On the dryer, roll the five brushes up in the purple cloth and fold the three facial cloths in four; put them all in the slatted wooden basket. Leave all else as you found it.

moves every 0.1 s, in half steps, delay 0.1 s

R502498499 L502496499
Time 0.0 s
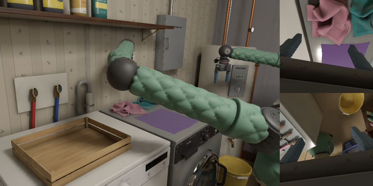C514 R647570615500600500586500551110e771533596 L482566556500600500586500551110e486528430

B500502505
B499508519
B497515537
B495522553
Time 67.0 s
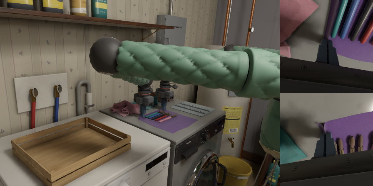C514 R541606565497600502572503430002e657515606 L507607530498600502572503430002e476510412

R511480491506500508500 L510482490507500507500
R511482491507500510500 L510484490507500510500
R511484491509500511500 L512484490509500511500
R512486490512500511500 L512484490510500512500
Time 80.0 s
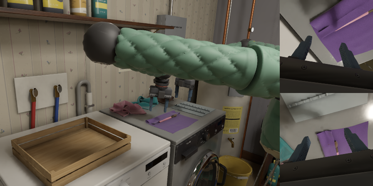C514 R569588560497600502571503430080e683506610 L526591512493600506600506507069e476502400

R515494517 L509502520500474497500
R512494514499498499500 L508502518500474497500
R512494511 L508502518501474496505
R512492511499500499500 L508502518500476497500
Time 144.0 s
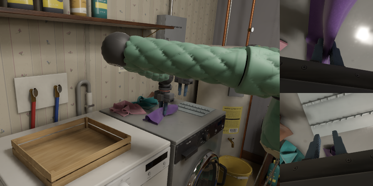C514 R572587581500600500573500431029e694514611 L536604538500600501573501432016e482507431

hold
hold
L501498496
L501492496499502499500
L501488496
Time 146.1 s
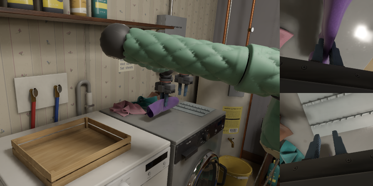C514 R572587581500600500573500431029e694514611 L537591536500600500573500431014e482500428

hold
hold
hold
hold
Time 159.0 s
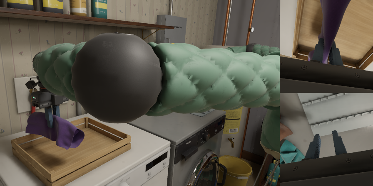C514 R572587580500600500573500431029e694514611 L424577424502600501558498582014e493510318

L497522494500508503500
L497524494500506503500
L497526494500506503500
L497528494500506500500
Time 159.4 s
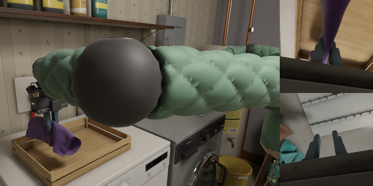C514 R572587580500600500573500431029e694514611 L423583423500600501562499578014e493512317

L498530493500504500500
L497528494e491500516
L496524493500502503500e491498516
L497518494e491500516
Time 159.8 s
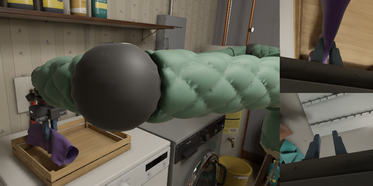C514 R572587580500600500573500431029e694513611 L421590422500600501564499577014e492512318

L498516493e491504516
L497512494500500500500e489498520
L497512494e489498520
L497510494
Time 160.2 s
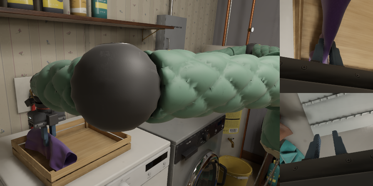C514 R572587580500600500573500431029e694514611 L420594421500600501565500576014e492513318

L500510494
L500508494
L498506496
hold
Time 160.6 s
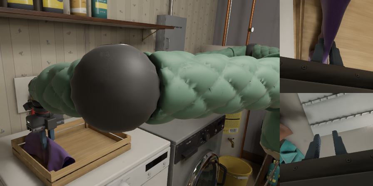C514 R572587580500600500573500431029e694514611 L419597419500600501565500576014e492513318

hold
hold
hold
hold
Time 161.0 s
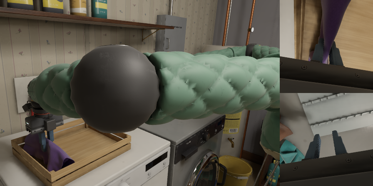C514 R572587580500600500573500431029e694514611 L419597419500600501565500576014e492513318

hold
hold
L501498496
L500500494
L498502493
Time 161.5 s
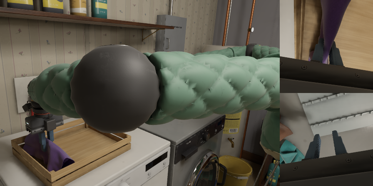C514 R572587580500600500573500431029e694514611 L419598419500600501565500576014e492514318

L497502494
L497502494
L497502494
L498502493
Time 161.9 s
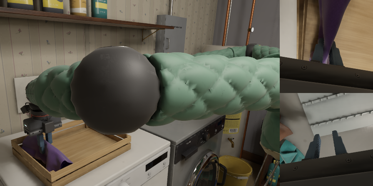C514 R572587580500600500573500431029e694514611 L418599418500600501565500576014e492514318

L498502493499500499500
L498502493
L497502494
L497502494
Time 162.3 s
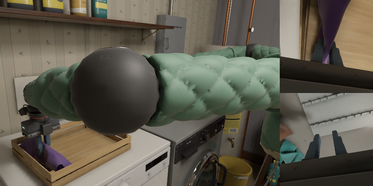C514 R572587580500600500573500431029e694514611 L417600416501600500565500576014e492514318

L497500494
L497500494
L497502494
L498502493
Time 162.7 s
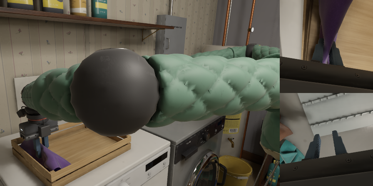C514 R572587580500600500573500431029e694514611 L416601415501600500565500576014e492515318

L498502493
L497502494
L497502494
L497502494
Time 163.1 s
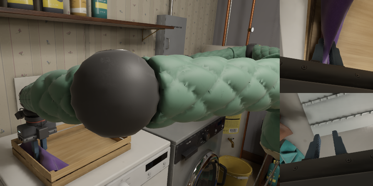C514 R572587580500600500573500431029e694514611 L414603414501600500565500576014e492515318

L500502494
L501500496
hold
hold
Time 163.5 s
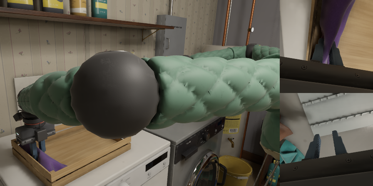C514 R572587580500600500573500431029e694514611 L414604413501600500565500576014e492515318

hold
hold
hold
L503496500
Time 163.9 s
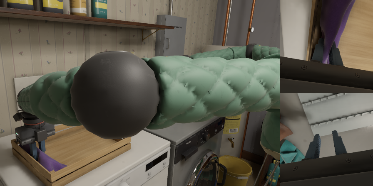C514 R572587580500600500573500431029e694514611 L414604413501600500565500576014e492515318

hold
hold
hold
hold
